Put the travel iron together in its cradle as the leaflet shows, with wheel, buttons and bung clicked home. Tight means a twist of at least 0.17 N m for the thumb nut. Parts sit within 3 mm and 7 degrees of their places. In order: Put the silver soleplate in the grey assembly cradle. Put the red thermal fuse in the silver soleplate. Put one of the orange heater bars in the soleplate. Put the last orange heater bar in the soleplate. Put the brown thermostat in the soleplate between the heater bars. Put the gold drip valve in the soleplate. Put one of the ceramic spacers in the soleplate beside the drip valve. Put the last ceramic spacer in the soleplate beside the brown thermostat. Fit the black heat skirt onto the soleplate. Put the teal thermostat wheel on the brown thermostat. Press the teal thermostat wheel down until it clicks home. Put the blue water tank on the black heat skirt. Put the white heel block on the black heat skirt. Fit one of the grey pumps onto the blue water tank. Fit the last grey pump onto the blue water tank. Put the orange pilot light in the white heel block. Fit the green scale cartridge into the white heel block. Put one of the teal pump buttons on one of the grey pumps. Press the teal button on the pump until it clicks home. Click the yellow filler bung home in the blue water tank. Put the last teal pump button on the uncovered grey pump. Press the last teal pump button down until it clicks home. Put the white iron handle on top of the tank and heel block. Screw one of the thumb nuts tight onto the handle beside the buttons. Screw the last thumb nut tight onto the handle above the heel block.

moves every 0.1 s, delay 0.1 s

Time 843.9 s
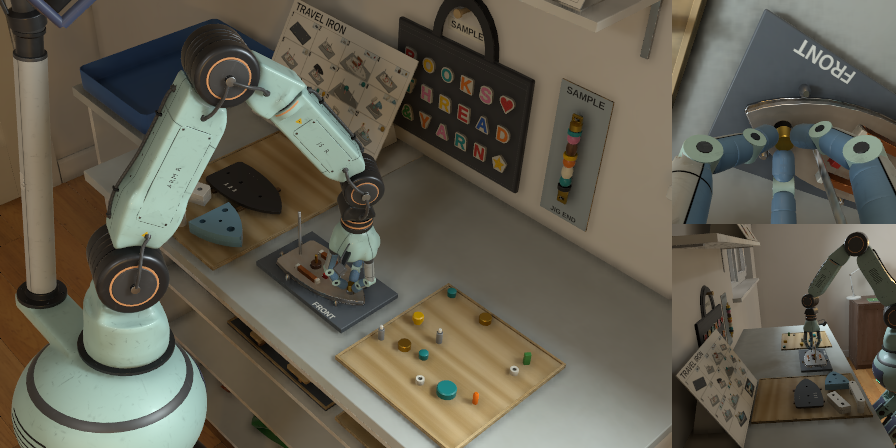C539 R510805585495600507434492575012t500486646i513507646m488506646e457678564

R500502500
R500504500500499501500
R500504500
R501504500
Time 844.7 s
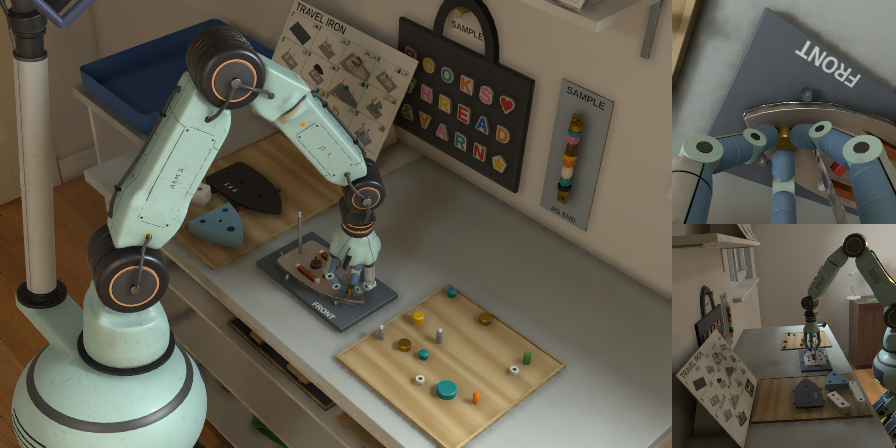C539 R510807585495600507434491575012t500486646i513507646m488506646e459679564

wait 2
Rt500504498i495497497m505497497
Rt500501499i498499499m502499499
Rt500499500i501501500m499501500
Rt500497500i503502500m498501500
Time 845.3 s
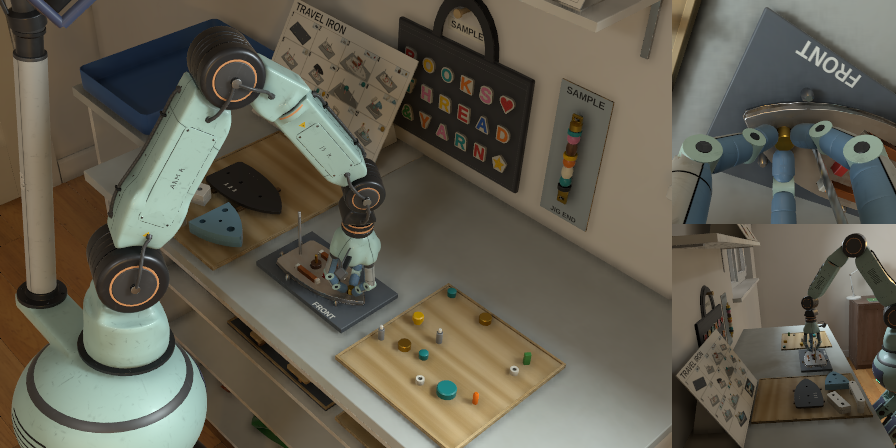C539 R510808585495600507434491574014t500485646i514508646m487507647e459679565

Ri502501500m498501500
Rm498501500
Rm498501500
Rt500499500m498501500
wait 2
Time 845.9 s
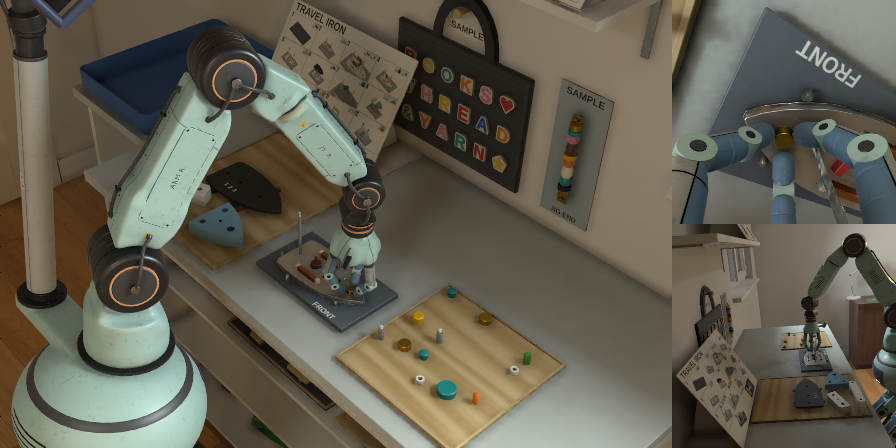C539 R510808585495600507434491574019t500482646i515508646m484509647e459679565

Ri501501501
R500499500t500497501i503502501m498502500
R501492499
R502486496499501500500
R508482486499503499500t500499500
R514483475499505499500
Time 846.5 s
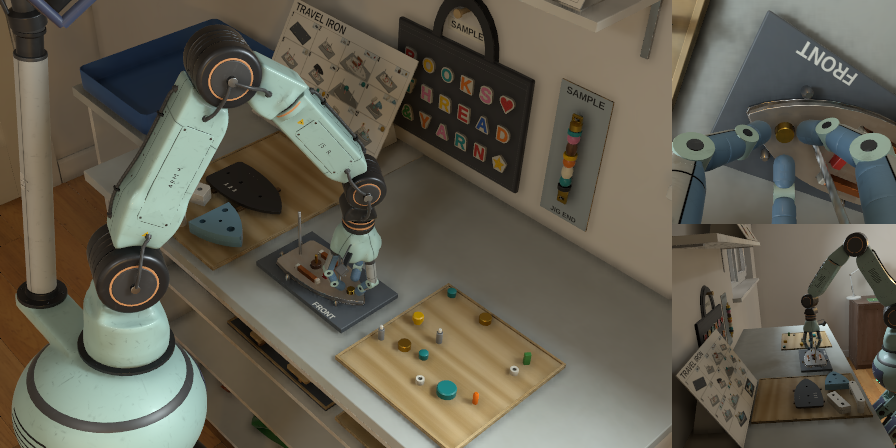C539 R511803584495600506435492575025t500480647i518510647m483510647e457677563

R522492461498507499500
R528501451498509499500
R530506446498511499500
R530507445497511499500
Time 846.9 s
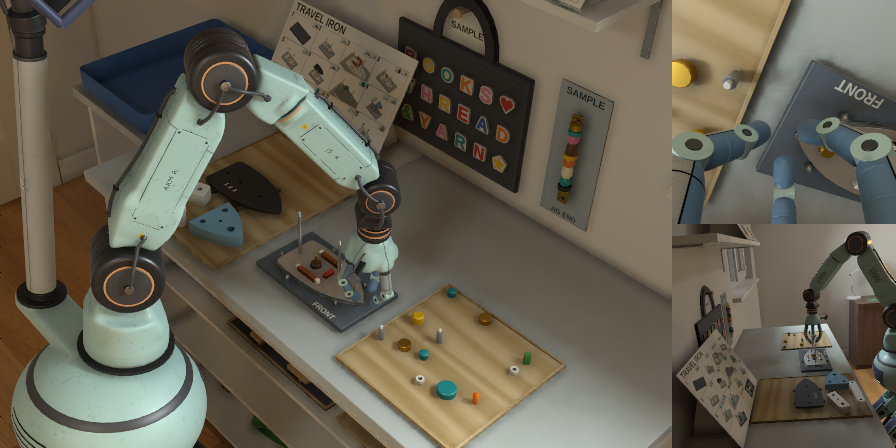C539 R521801566497600505444494583025t500479647i518510647m482511647e462679557

R530506446497510498500
R530507446497510498500
R527508450497510498500
R524509457498508498500
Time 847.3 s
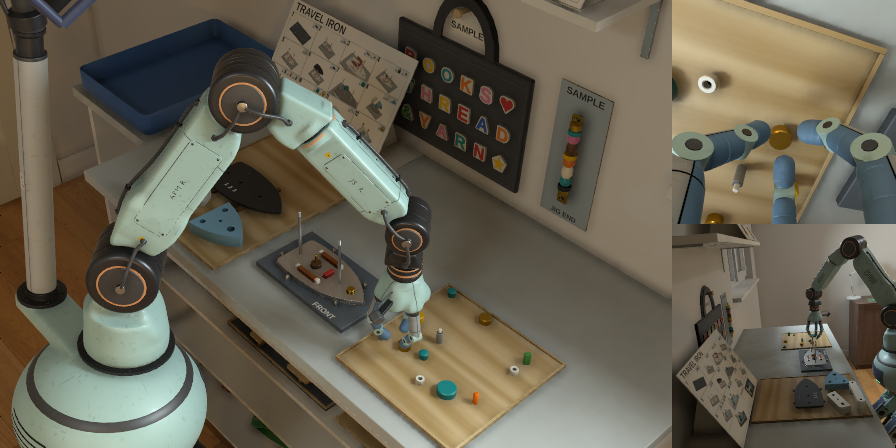C539 R533804542499600502457498590025t500479647i518510647m482511647e471684549

R517509471498506499500
R509507485
R503504494499501499500
hold
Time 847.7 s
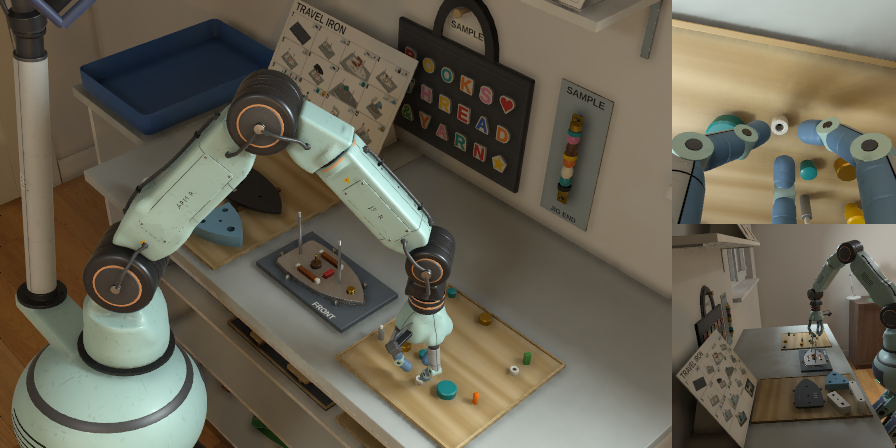C539 R539807531500600500464500593025t500479647i518510647m482511647e475687545

hold
hold
R501505500
R501510500
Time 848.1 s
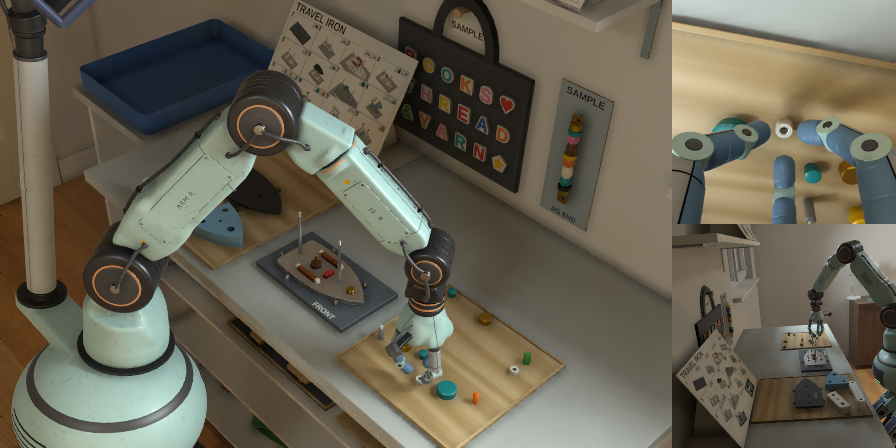C539 R539807531501600500464501593025t500479647i518510647m482511647e476687545

R500513500
R500512500
R500507500
hold
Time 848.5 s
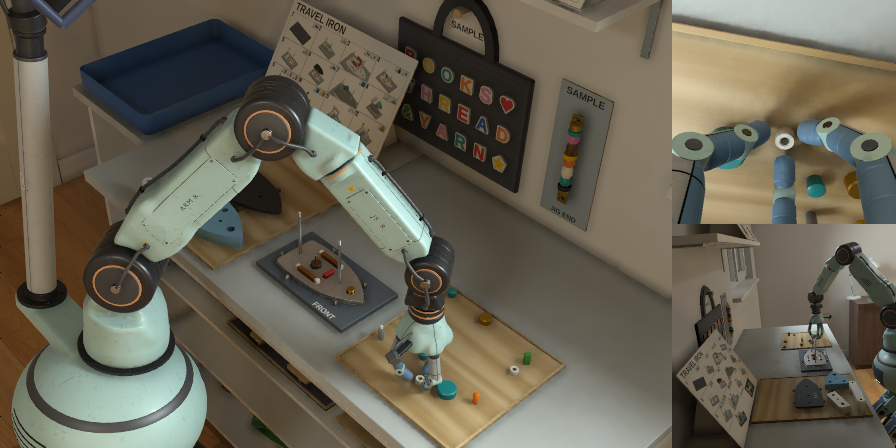C539 R540812531501600500464501593025t500479647i518510647m482511647e478690545

hold
hold
Rt500505500i495497500m504497500
hold
Rt500505500i495497500m504497500
